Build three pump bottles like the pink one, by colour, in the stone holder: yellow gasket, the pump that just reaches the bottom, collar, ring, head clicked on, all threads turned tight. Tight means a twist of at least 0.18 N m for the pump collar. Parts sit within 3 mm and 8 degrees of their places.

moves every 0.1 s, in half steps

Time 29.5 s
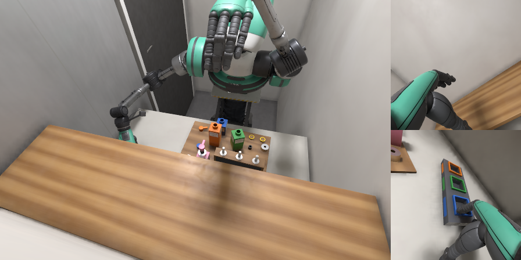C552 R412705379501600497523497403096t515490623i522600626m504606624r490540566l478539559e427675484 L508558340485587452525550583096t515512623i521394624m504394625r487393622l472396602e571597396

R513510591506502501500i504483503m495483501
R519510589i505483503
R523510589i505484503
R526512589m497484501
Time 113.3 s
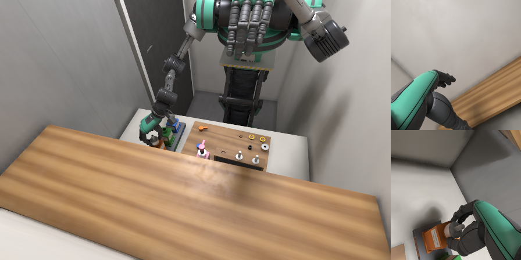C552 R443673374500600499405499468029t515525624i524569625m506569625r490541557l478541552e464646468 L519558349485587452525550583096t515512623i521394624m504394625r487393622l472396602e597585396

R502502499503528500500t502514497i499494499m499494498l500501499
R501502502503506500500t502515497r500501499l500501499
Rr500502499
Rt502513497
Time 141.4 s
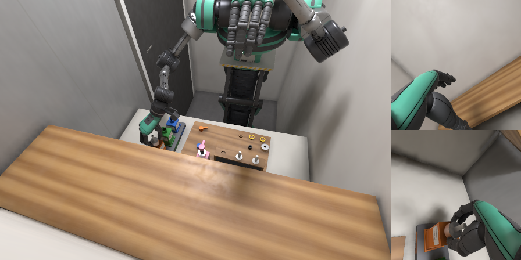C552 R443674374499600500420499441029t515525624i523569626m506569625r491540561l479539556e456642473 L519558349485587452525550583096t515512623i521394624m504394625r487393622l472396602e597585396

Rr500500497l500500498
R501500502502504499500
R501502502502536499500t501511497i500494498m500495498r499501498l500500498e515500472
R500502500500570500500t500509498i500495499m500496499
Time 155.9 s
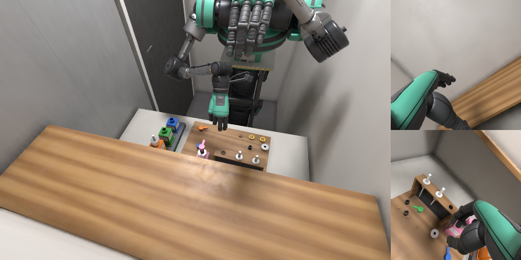C552 R520660380499600500489500401024t515527625i523567625m506566626r490540566l478539559e468645461 L519558349485587452525550583096t515512623i521394624m504394625r487393622l472396602e597586396

R578572506500468500500e523522505
R572584505499470498500e521522512
R569588505500470497500
R569586505499470498500
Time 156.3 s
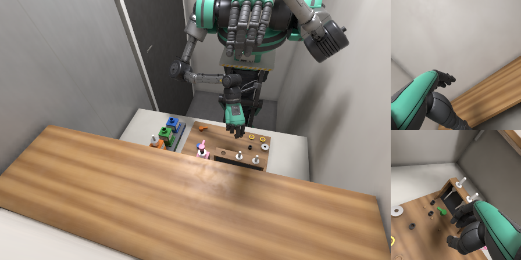C552 R536676381499600500512500401024t515527625i523567625m506566626r490540566l478539559e473649462 L519558349485587452525550583096t515512623i521394624m504394625r487393622l472396602e597585396

R568588506499470498500
R565586505499470498500
R561584503499472498500
R548574503499478498500
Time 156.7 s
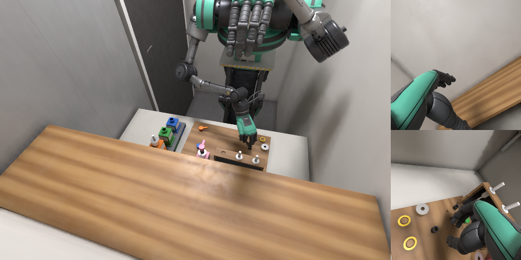C552 R549694382499600500532500405024t515527625i523567625m506566626r490540566l478539559e479653462 L519558349485587452525550583096t515512623i521394624m504394625r487393622l472396602e597585396

R531562502500486500500
R514542502
hold
R498504501
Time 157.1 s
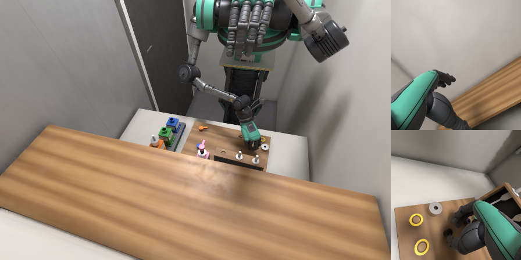C552 R554703382499600500538501408024t515527625i523567625m506566626r490540566l478539559e483655463 L519558349485587452525550583096t515512623i521394624m504394625r487393622l472396602e597585396

hold
hold
R499510498
R499518498
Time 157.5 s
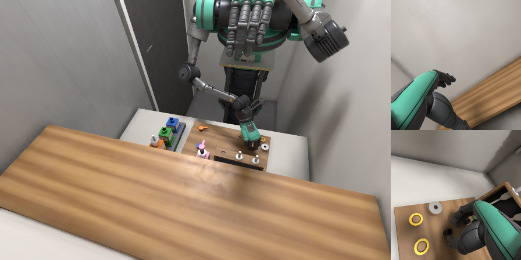C552 R553704382499600500538500408024t515527625i523567625m506566626r490540566l478539559e482655463 L519558349485587452525550583096t515512623i521394624m504394625r487393622l472396602e597585396

R500524500
R498522501
R498520501
R500514500
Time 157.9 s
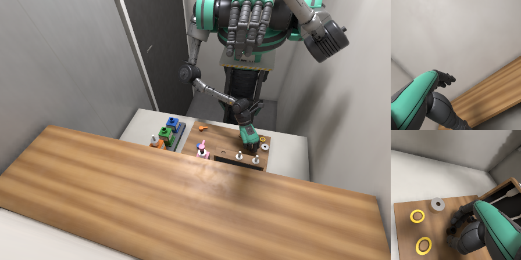C552 R553708382499600500538500408024t515527625i523567625m506566626r490540566l478539559e483656464 L519558349485587452525550583096t515512623i521394624m504394625r487393622l472396602e597585396

hold
hold
hold
Rt500506500i500495500m500494500
hold
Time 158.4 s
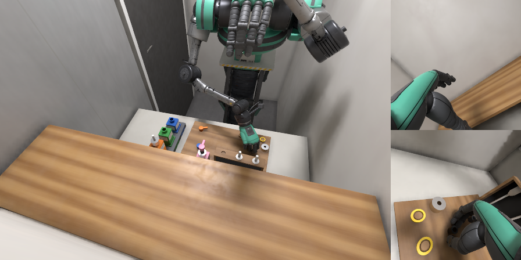C552 R553709382499600500538500408022t515528625i524566625m506565626r490540566l478539559e483656464 L519558349485587452525550583096t515512623i521394624m504394625r487393622l472396602e597585396

Ri500495500m500494500
Rt500505500i500495500m500494500
Rt500505500i500495500m500494500
Rt500500499i500499500m500496499
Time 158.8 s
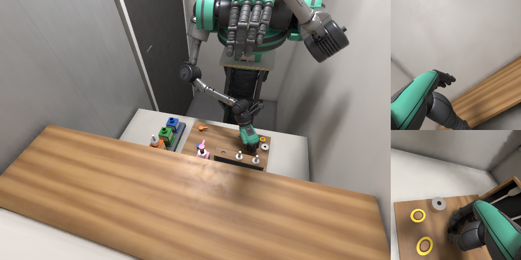C552 R553709382499600500538500408011t515533625i524560626m506558626r490540566l478539559e483656464 L519558349485587452525550583096t515512623i521394624m504394625r487393622l472396602e597585396

Rt500505498i500498499m500498498r500500499
Rt501509497i499497499m500497498r500500497l501500497
R500498500
R500492500i499497499r500500497
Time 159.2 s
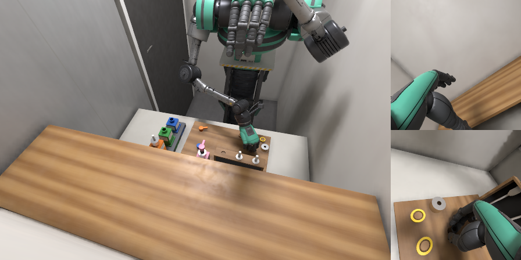C552 R553709382499600500538500408010t515534624i524560626m506558626r490540564l479539557e483656464 L519558349485587452525550583096t515512623i521394624m504394625r487393622l472396602e597585396

R500486500t500507498m500496498r500500497l500500498
R501480502i499496498l500500498
R501476502r500500497l500500498
R500474500
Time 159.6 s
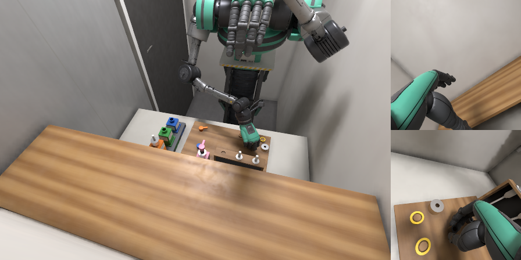C552 R553706382499600500538500408010t515534624i523560625m506558625r491540561l479539555e483655464 L519558349485587452525550583096t515512623i521394624m504394625r487393622l472396602e597585396

R498478501t501507498r499501498l500501498
hold
hold
Rr500501498l500501499
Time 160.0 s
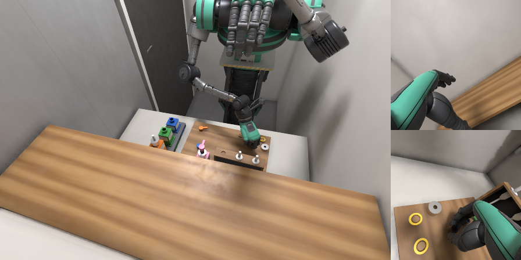C552 R553703382499600500538500408010t515534624i523560625m506557625r490541559l479540553e482655463 L519558349485587452525550583096t515512623i521394624m504394625r487393622l472396602e597585396

hold
R496488501500502500500e490494497
R486468505500506500500
R464454515500512500500
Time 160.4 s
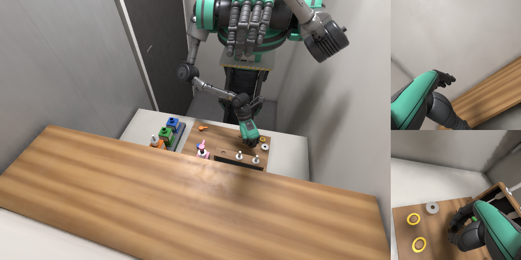C552 R551699383499600500536500407010t515534624i523560625m506557625r490541557l478541552e481654463 L519558349485587452525550583096t515512623i521394624m504394625r487393622l472396602e597585396

R440452526500522500500
R419456535500530500500
R412456538500534500500
R409456535500534500500
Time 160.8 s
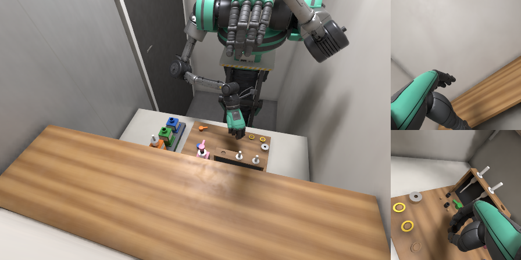C552 R535689390500600499515499401010t515534624i523560625m506557625r490541557l478541552e471653471 L519558349485587452525550583096t515512623i521394624m504394625r487393622l472396602e597585396

R409458530500534500500e448484541
R406460515500534500500
R404462492500536500500
R405464474501536502500
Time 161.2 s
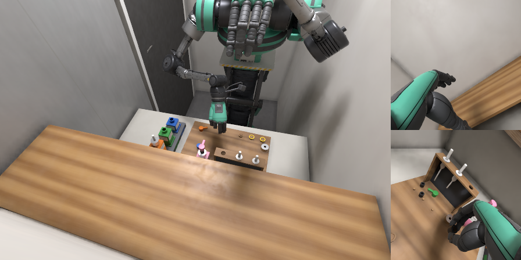C552 R516681391500600498490498400010t515534624i523560625m506557625r490541557l478541552e462650478 L519558349485587452525550583096t515512623i521394624m504394625r487393622l472396602e597586396

R406464468501536502500
R405464467500534500500
R405464467500534500500
R405464467500536500500
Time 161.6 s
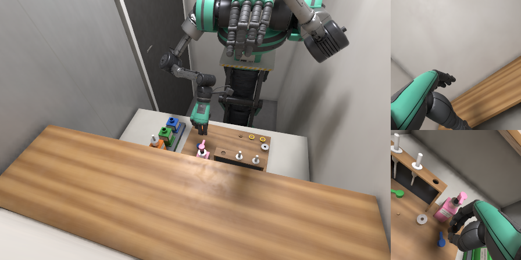C552 R496674384500600499466499406010t515534624i523560625m506557625r490541557l478541552e458647477 L519558349485587452525550583096t515512623i521394624m504394625r487393622l472396602e597586396

R406462468500536503500e487478482
R406464468500534503500e486476480
R408464470500534500500
R407462475500534500500
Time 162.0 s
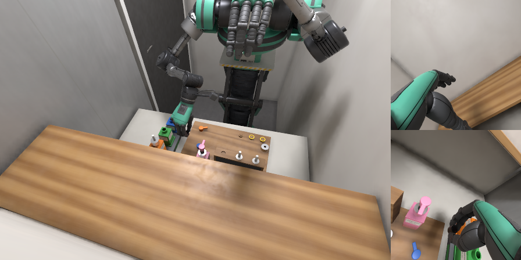C552 R479667378500600499446499416010t515534624i523560625m506557625r490541557l478541552e456642474 L519558349485587452525550583096t515512623i521394624m504394625r487393622l472396602e597586396

R404460485498534501500
R403458491500534503500
R402458493500534503500
R405460494498532501500
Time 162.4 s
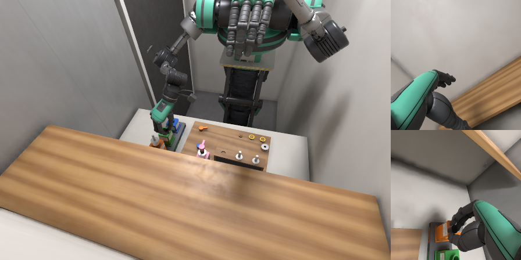C552 R457657375499600498426498433010t515534624i523560625m506557625r490541557l478541552e454638471 L519558349485587452525550583096t515512623i521394624m504394625r487393622l472396602e597586396

R411466495498530501500
R429482496500526500500
R453506496501518502500
R477520499501508502500
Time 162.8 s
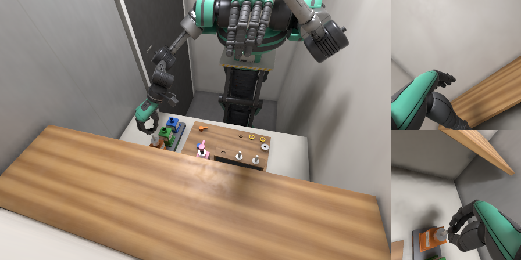C552 R444655375499600499416498445010t515534624i523560625m506557625r490541557l478541552e453635469 L519558349485587452525550583096t515512623i521394624m504394625r487393622l472396602e597586396

hold
R498504501
hold
R500500500
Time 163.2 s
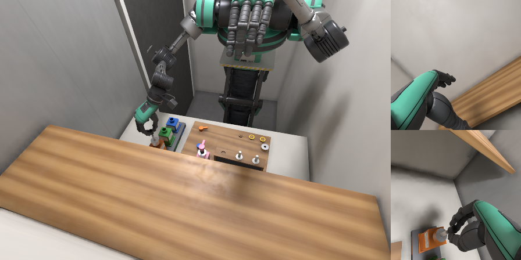C552 R443657375498600499416498446010t515534624i523560625m506557625r490541557l478541552e453636470 L519558349485587452525550583096t515512623i521394624m504394625r487393622l472396602e597586396

R500504500
R503512500e496498505
R503518500
R501516502
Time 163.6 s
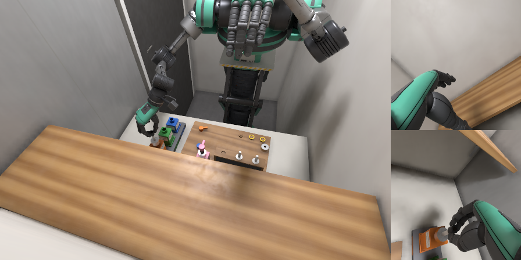C552 R443659375498600499416498446010t515534624i523560625m506557625r490541557l478541552e452636470 L519558349485587452525550583096t515512623i521394624m504394625r487393622l472396602e597585396

R501516502
R500514500
R500512500
hold
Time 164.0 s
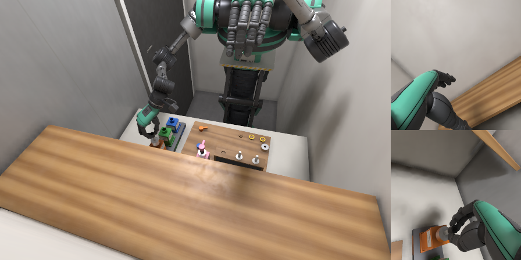C552 R443662375498600499416498446010t515534624i523560625m506557625r490541557l478541552e453637471 L519558349485587452525550583096t515512623i521394624m504394625r487393622l472396602e597585396

hold
hold
hold
R500508500
R500520500
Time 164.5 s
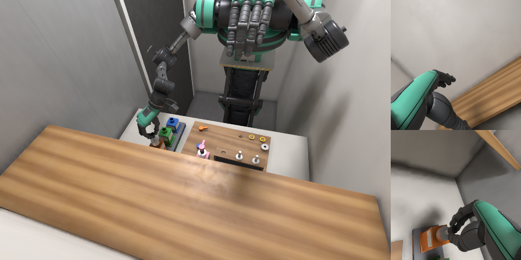C552 R443663375498600499416498446010t515534624i523560625m506557625r490541557l478541552e453637471 L519558349485587452525550583096t515512623i521394624m504394625r487393622l472396602e597585396

R500528500
R500526500
R500520500
R500514500t500506499i500498500m500498499r500501500
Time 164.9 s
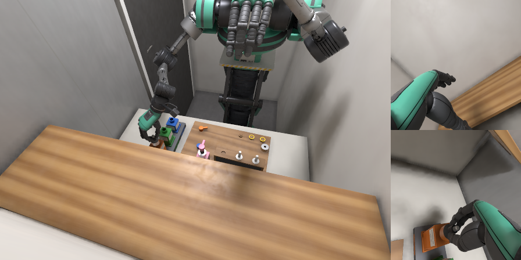C552 R443668375498600499416498446010t515534624i523560625m506557625r490541557l478541552e454638472 L519558349485587452525550583096t515512623i521394624m504394625r487393622l472396602e597585396

R500508500t500502500i500499500m500499500
Rt500499500i500501500m500501500r500499500
Rt500499500m500501500r500499500
Rt500498500i500502500m500502500
